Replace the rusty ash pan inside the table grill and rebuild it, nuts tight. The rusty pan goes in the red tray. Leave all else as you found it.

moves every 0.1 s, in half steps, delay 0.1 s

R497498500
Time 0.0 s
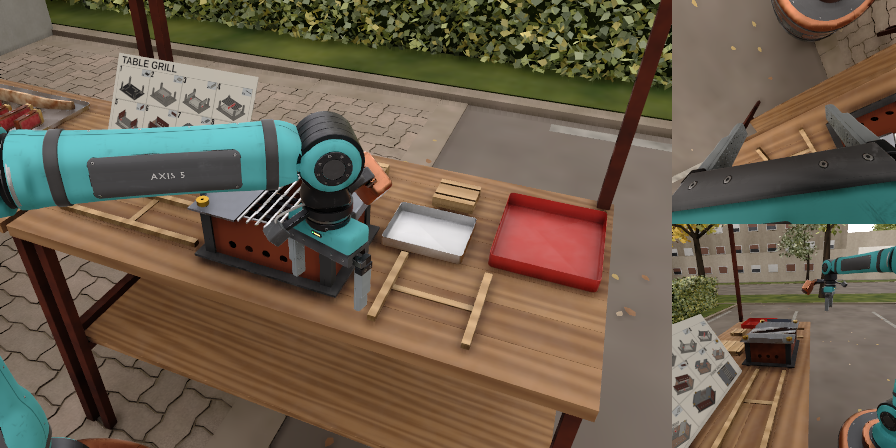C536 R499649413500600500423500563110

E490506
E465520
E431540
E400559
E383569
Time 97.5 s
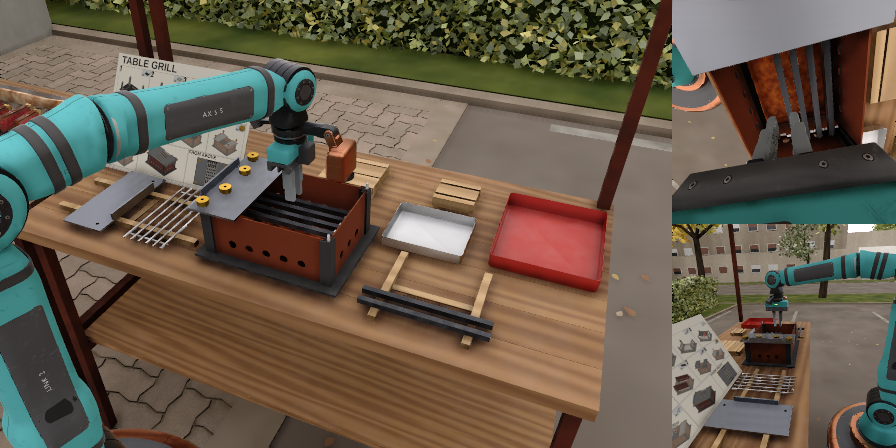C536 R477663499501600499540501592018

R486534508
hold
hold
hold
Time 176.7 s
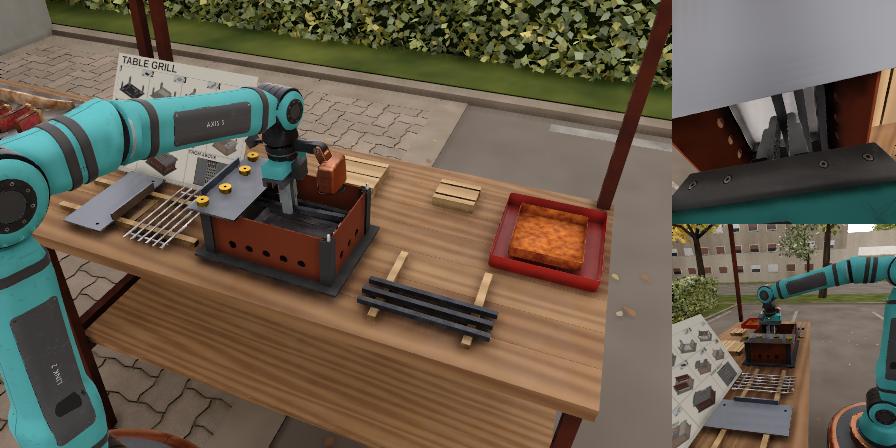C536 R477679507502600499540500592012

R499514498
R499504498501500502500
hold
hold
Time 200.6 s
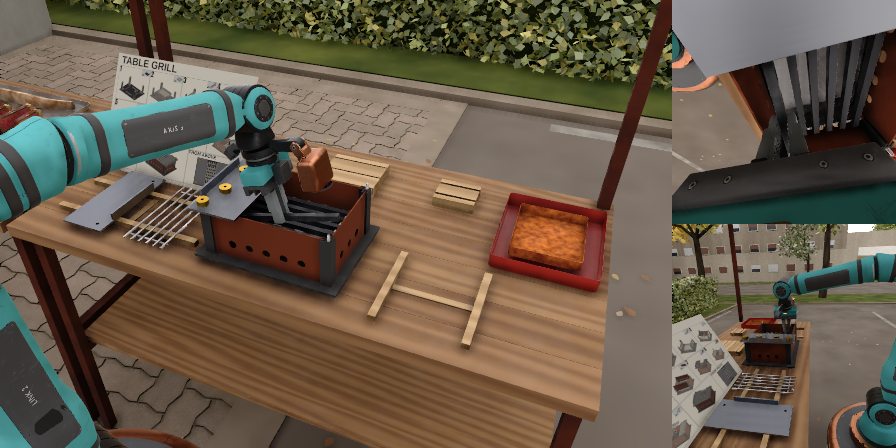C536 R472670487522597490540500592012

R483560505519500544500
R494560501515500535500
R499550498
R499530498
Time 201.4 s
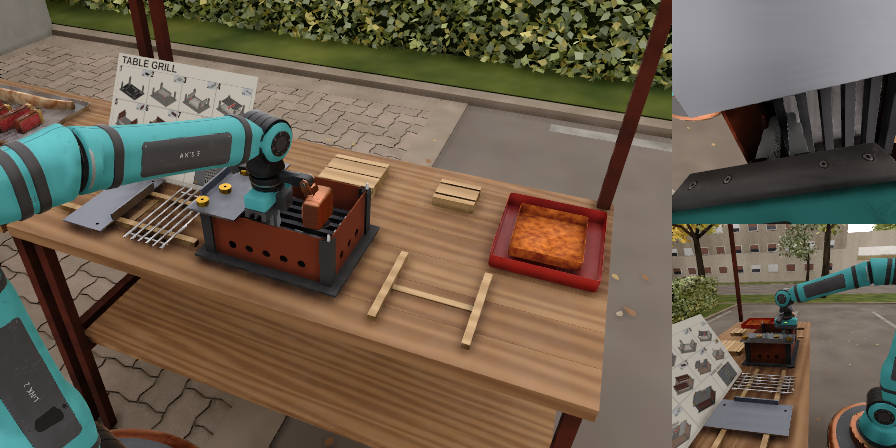C536 R469682488500600500540500592012

hold
R499500498500500500510
R500500500500500500506
hold
hold
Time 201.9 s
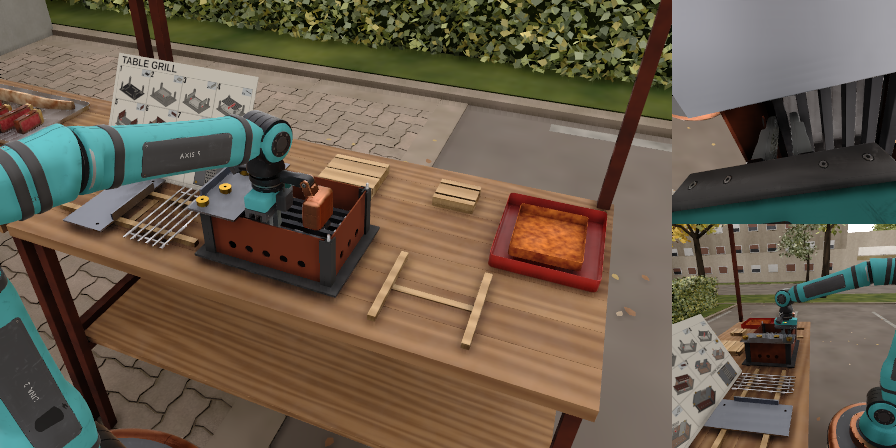C536 R469683489500600500540500592018

R499486498
R499466498
R499432498
R499400498
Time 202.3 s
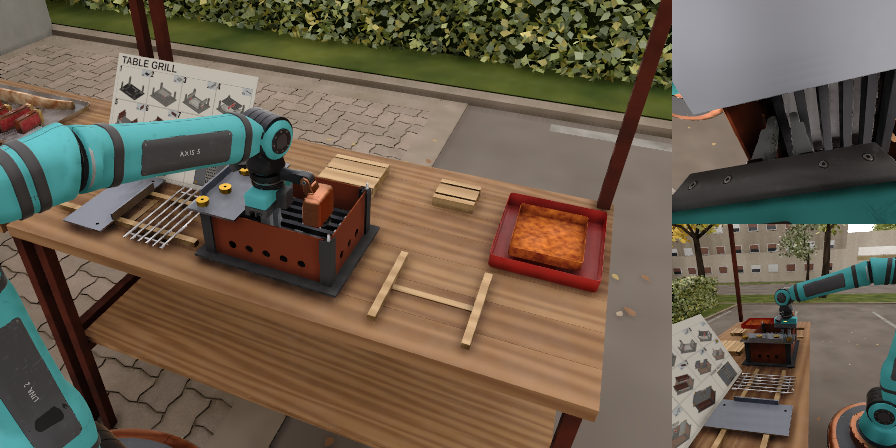C536 R469679488500600500540500592018

R494380501500498500500
R486378504500492500500
R466396517500476500507
R438424533500456500500
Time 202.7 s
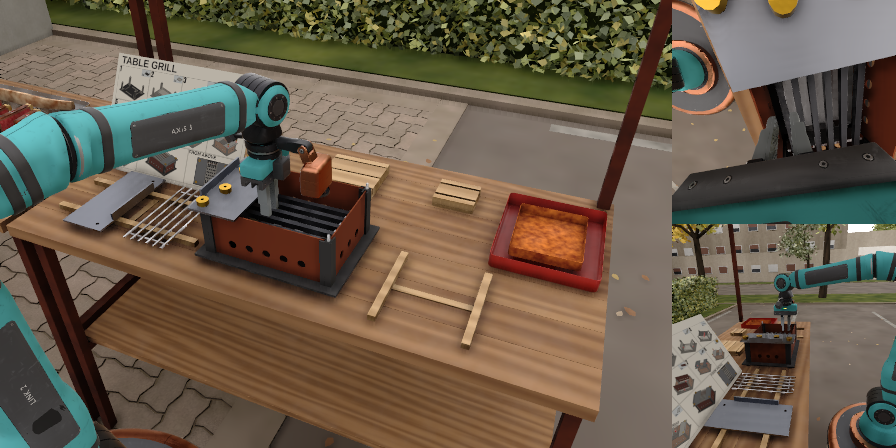C536 R467661489501600500536500593025

R408454551500432500500
R380478566500414500500
R365492573500400502500
R357498579500394502500
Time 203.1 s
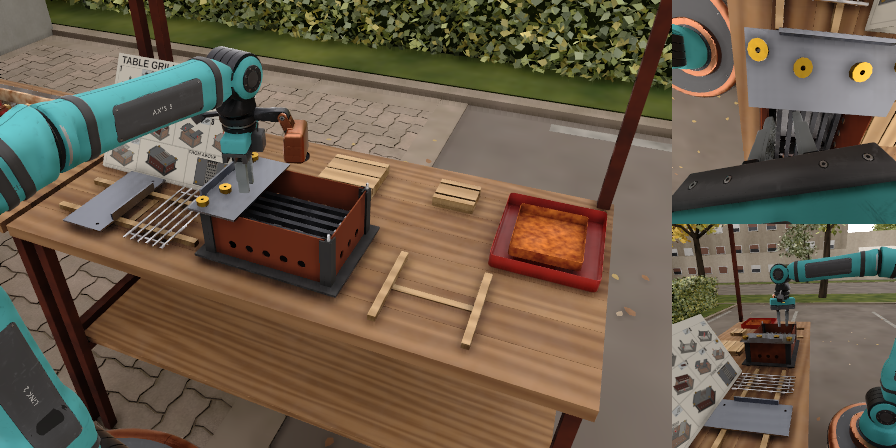C536 R451655498501600500496501600025

R353502581500394502500
R353508580500398502500
R354520581501410503500
R357536578501422503500
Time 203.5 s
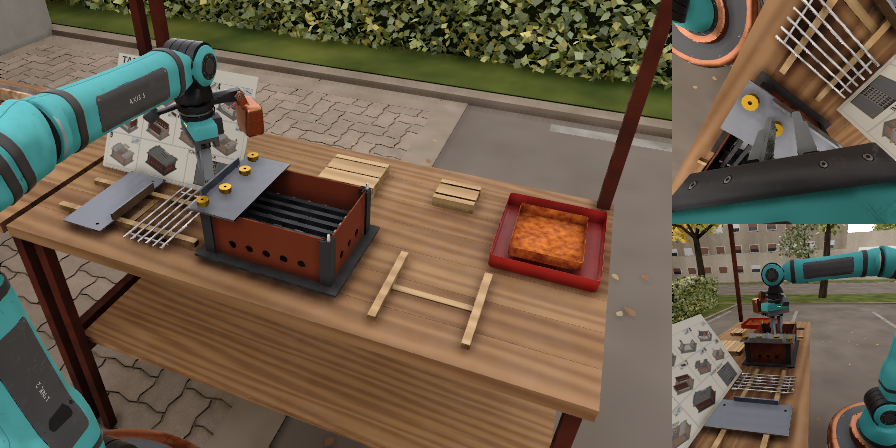C536 R429656511501600499444501583025

R361552577502438501500
R367568573502450501500
R370576573501460501500
R373582570503466503500
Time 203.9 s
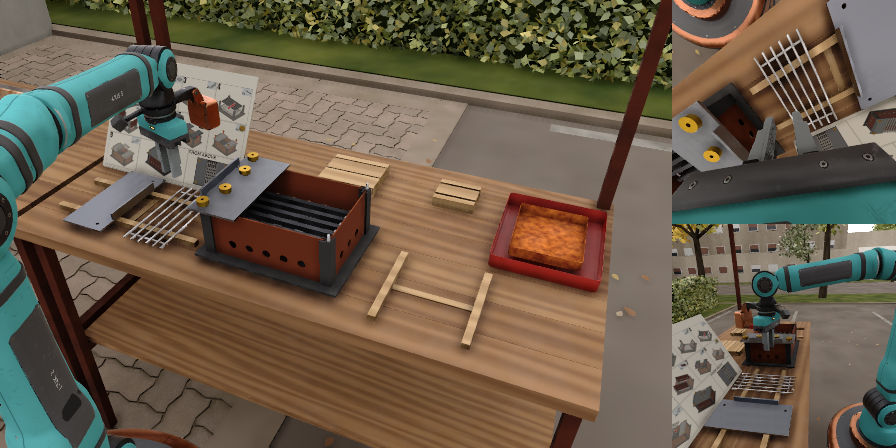C536 R408665523502600500421502561025

R372582569501468502500
R374582567501468502500
R385574562501472502500
R406562550501476502500
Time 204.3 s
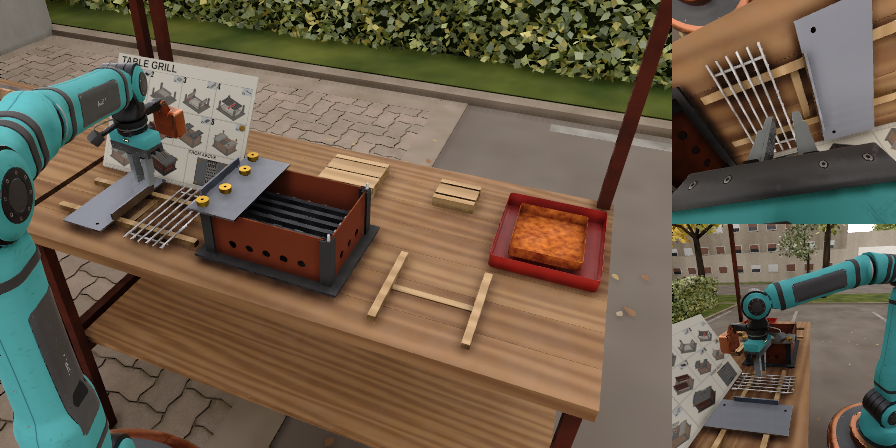C536 R388678534502600500411502546025

R436542533502484504500
R466522517
hold
hold
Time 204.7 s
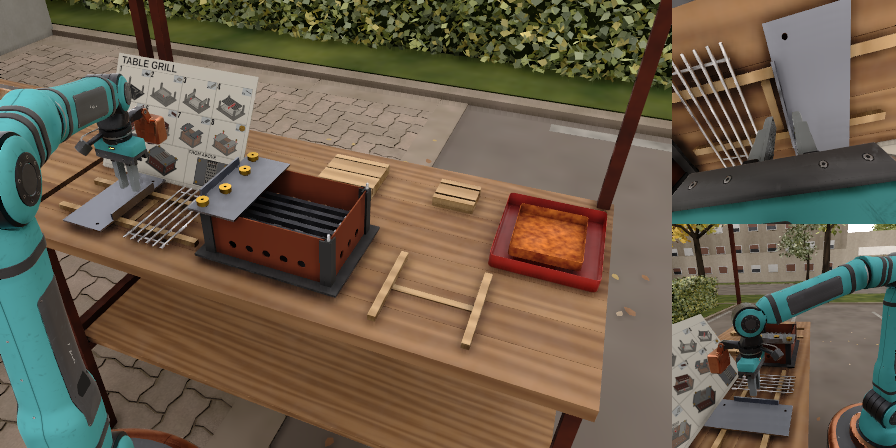C536 R380683539500600500408500540025

hold
R500498500500500500500
R499502498
R499518498
R499536498
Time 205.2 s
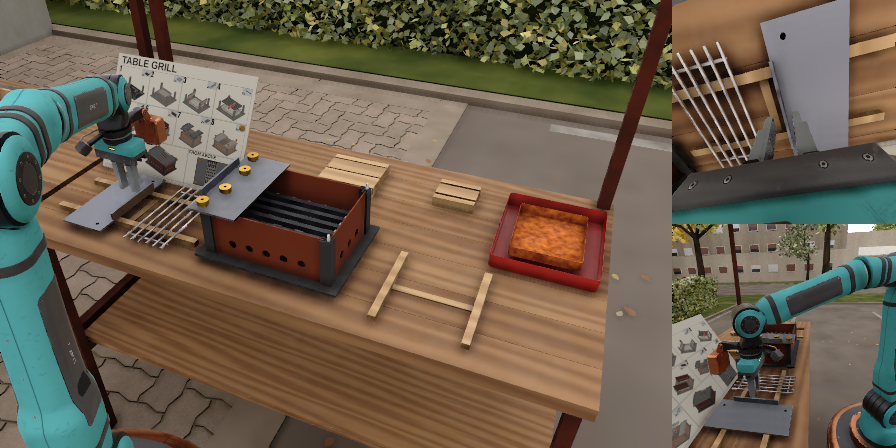C536 R380684539500600500408500540025

R501552497
R501556497
R501542497
hold
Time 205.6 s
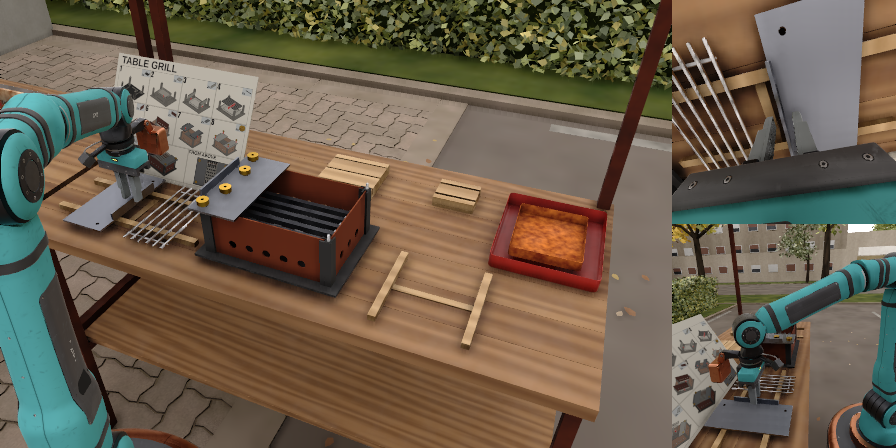C536 R380693539500600500408500540025

hold
hold
hold
R499496498500500500476
hold
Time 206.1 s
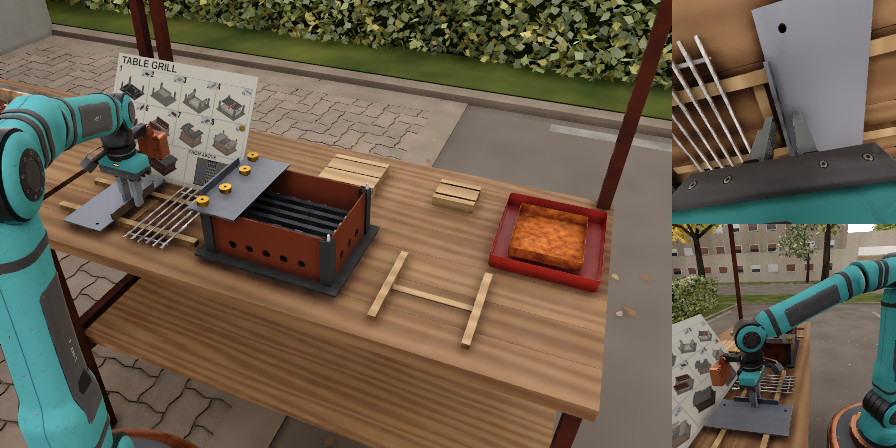C536 R380694539500600500408500540025

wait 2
R501498497
hold
R501486497
R501464497
R501442497
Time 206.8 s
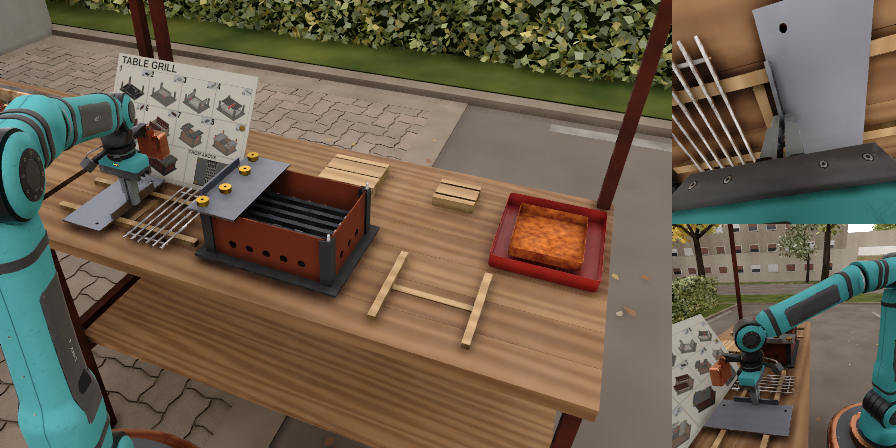C536 R380694539500600500408500540005

R499424498
R498422496
R499442498
hold
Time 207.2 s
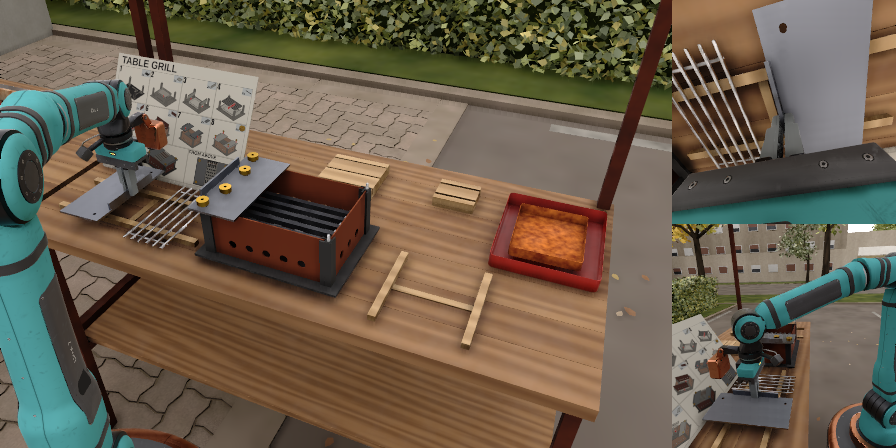C536 R380684539502600499408502540005

hold
hold
hold
R498490496502500505500
hold
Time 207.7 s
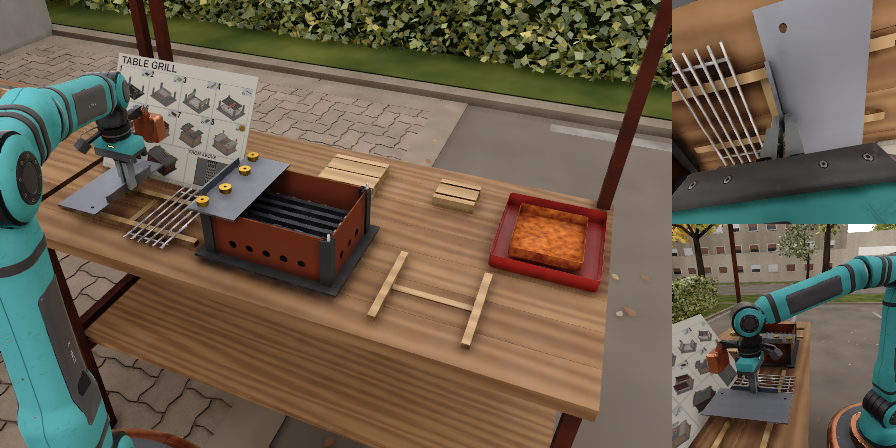C536 R380682539502600499408502540005

R507482497
R522466495
R550442489
R583420479
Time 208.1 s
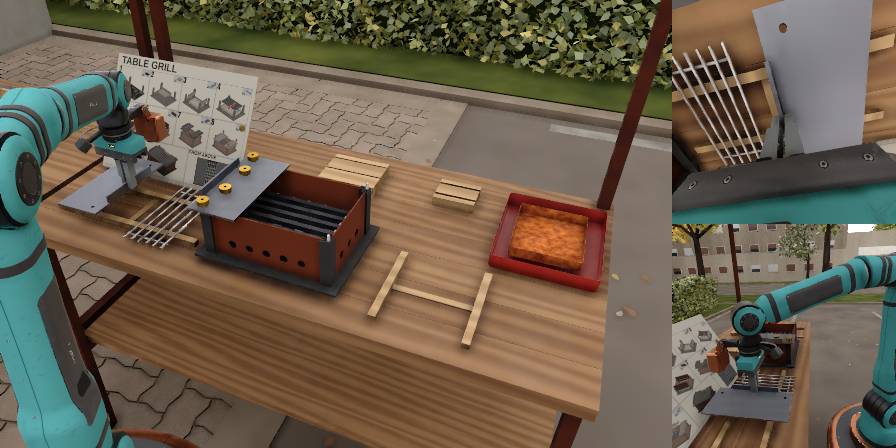C536 R382681539501600499408501540005

R607404471
R625394466
R632394463503502503500
R636398461
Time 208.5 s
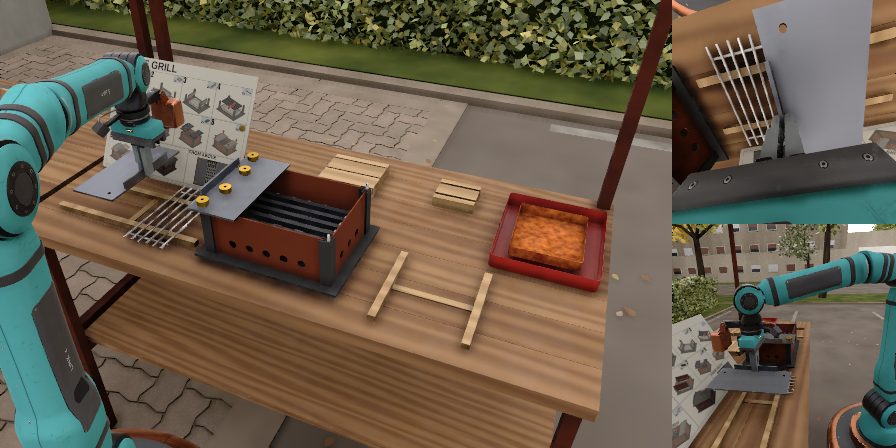C536 R398667535500600499408500540005

R641412454
R646428449
R651450441
R655468436
